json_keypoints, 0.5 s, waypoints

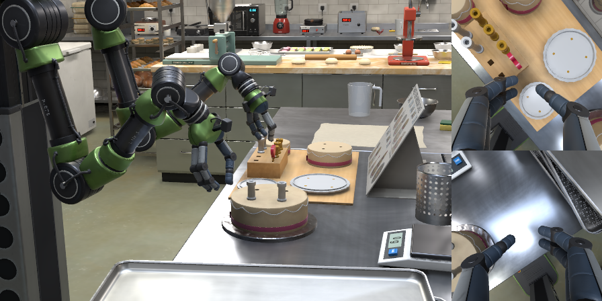R 520 -271 202, 30 -17 -94, -50 -87 0, 37, tips 0 -27 145, 12 27 146, -12 27 146. L 524 344 157, 22 26 -94, 71 -70 -2, 28, tips 0 23 145, 12 -22 147, -12 -22 147. Base. Camera 849 -1681 656, -21 94 -26, 98 21 -2
{"right": {"points": [484.7, -250.1, 314.4, 534.3, -246.1, 201.6, 506.1, -295.2, 201.6], "thumb": [0.0, -27.1, 145.3], "index": [11.5, 26.6, 146.4], "middle": [-11.5, 26.6, 146.4]}, "left": {"points": [497.3, 313.3, 269.6, 541.3, 327.1, 156.2, 507.0, 360.9, 157.2], "thumb": [0.0, 23.2, 145.3], "index": [11.5, -22.1, 146.6], "middle": [-11.5, -21.9, 146.6]}, "base": [0.0, 0.0, 0.000]}

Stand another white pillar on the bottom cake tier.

{"right": {"points": [484.7, -249.3, 314.6, 534.3, -245.5, 201.8, 506.0, -294.6, 201.9], "thumb": [0.0, -27.4, 145.4], "index": [11.5, 26.1, 147.0], "middle": [-11.5, 26.1, 147.0]}, "left": {"points": [459.2, 462.4, 247.8, 501.6, 483.0, 134.9, 464.6, 513.4, 136.8], "thumb": [0.0, 23.8, 145.2], "index": [11.5, -21.4, 146.5], "middle": [-11.5, -21.5, 146.9]}, "base": [0.0, 0.1, 0.000]}
